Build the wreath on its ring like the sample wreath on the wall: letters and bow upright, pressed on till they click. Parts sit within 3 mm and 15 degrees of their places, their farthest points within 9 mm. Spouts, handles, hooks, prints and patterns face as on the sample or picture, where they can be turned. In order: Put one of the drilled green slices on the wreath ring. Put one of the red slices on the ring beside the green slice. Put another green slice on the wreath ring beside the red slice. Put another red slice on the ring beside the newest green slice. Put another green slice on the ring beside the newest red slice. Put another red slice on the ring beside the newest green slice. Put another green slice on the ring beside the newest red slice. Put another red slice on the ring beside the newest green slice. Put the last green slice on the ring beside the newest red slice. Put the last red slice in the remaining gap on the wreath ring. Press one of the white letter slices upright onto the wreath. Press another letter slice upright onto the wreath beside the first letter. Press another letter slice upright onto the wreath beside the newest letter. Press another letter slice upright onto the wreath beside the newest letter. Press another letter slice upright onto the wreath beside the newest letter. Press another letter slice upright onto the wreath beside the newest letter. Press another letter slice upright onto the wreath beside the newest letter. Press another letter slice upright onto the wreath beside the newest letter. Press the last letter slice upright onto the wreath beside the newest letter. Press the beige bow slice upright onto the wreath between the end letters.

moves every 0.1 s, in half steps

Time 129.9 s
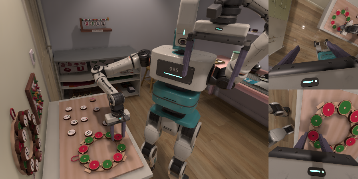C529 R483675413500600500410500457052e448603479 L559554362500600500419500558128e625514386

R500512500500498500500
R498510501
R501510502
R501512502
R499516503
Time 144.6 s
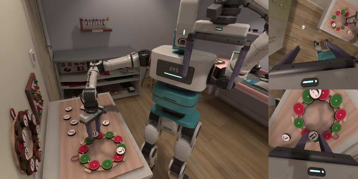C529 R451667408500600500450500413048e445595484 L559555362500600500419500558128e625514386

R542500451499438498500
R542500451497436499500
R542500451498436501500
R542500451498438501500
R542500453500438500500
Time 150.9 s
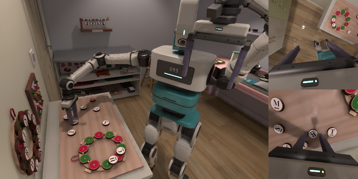C529 R407676450500600500490500401057e446591512 L559554362500600500419500558128e625514386

hold
hold
R500518500
R500534500
R500530500
R499516498
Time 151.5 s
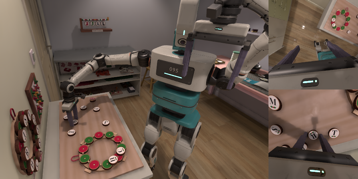C529 R407681451500600500490500401057e446593511 L559555362500600500419500558128e625514386

hold
hold
R500500500500500500475
hold
hold
hold
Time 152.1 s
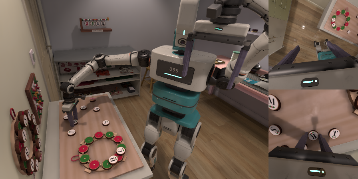C529 R407682450500600500490500401049e446593511 L559554362500600500419500558128e625514386

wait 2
R500500500500500500490
R500500500500500500490
R500498500500500500490
R500482500
R501462497
R511446484500502500500
R523442468499504498500e496482491
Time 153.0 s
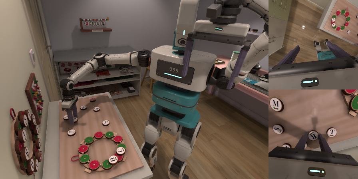C529 R407676450500600500490500401048e446591512 L559554362500600500419500558128e625514386

R536456449499506498500e493488475
R549474432500506500500e493494464
R559488421500504500500
R563494415500506500500
R564498413499506498500
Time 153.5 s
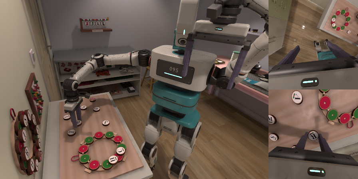C529 R421667431500600500484500401048e444590502 L559555362500600500419500558128e625514386

R563500411499506498500
R562502413500506500500
R562500413500506500500
R562500413500506500500
R562500413498506501500e515500417
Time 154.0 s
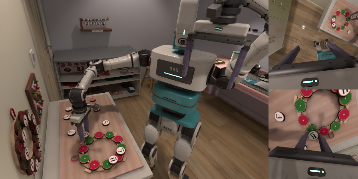C529 R438667407500600500478501402048e446594481 L559554362500600500419500558128e625514386

R562500413498506501500
R562498413498506501500
R564502413500506500500
R562502413500506500500
R555506423498506501500
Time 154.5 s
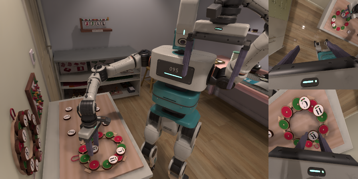C529 R456668383500600501473501404048e455595457 L559554362500600500419500558128e625514386

R546508436498504501500
R534512452497504499500
R524516465497504499500
R515518480
R507518490
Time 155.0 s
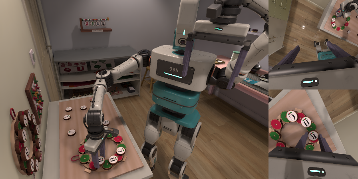C529 R465671371501600500469500405048e463597446 L559555362500600500419500558128e625514386

R501514497
R500510500
R500506500
R500502500
hold
hold
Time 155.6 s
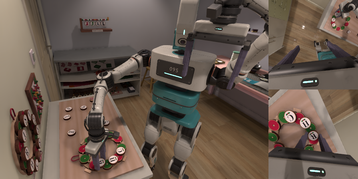C529 R465674370501600499469499405048e464598446 L559555362500600500419500558128e625514386

R500506500
R500512500
R501516502
R500516504
R500516504
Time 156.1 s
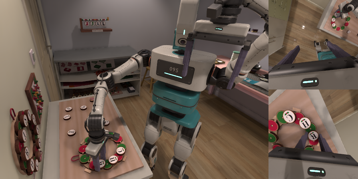C529 R465676370500600499469499405048e464599446 L559554362500600500419500558128e625514386

R500522504503502501500
Re504502498
hold
hold
hold
R501512502
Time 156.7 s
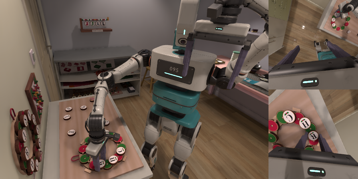C529 R465676370500600500469500405048e465598445 L559554362500600500419500558128e625514386

R500504500502502499510
R500502500499502498509
hold
R500502500502500499500
R502496499
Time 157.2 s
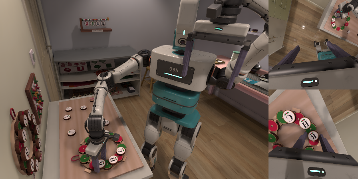C529 R465676370500600500469500405057e465599445 L559554362500600500419500558128e625514386

R500480500
R497466503500504500500
R489464514500520500500
R477470528500536500500
R460480548500550500500
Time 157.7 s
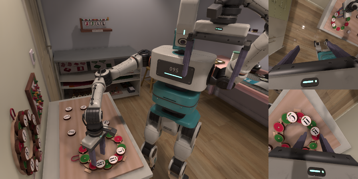C529 R461668375500600500452500413057e461596448 L559554362500600500419500558128e625514386

R450488564500560500500
R441496574502562499500e456496574
R436498579502562499500e460494577
R435500581500562500500e463494580
R436502583500562500500
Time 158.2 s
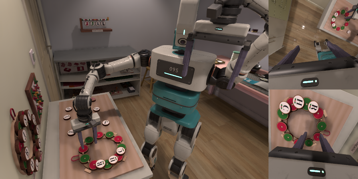C529 R445667396500600499411499454057e449595469 L559554362500600500419500558128e625514386

R434500582502562499500
R433500580502562499500
R435502581502562499500
R435500581500562500500
R435500581500562500500
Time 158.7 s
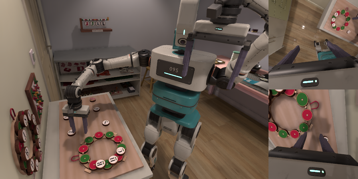C529 R426667418500600500401500512057e445594489 L559554362500600500419500558128e625514386

R435500581500562500500
R435500581500562500500e498488554
R435500581502562499500e500486550
R433500580500562500500e501486546
R435502581500562500500e503494542
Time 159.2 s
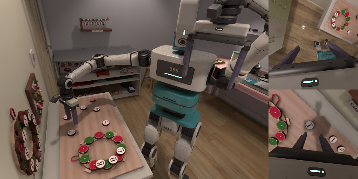C529 R408667440500600499425501566057e444591505 L559555362500600500419500558128e625514386

R435502581500562500500e506498539
R437506580500562500500e505498531
R442514572500562500500e503498521
R450518559501560502500
R463524545503550501500
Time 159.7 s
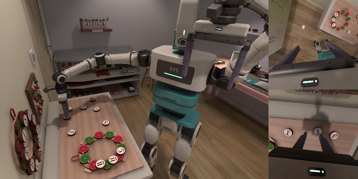C529 R393670459500600500473500596057e446591512 L559554362500600500419500558128e625514386

R474528531500540500500
R486526517500524500500
R493520510501512502500
R497512503
hold
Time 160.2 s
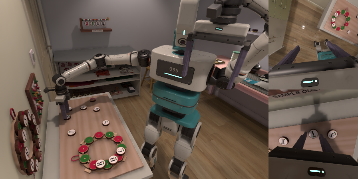C529 R390676463500600500490500599057e446593512 L559554362500600500419500558128e625514386

hold
hold
R499516498
R499532498
R500530500
R499516503
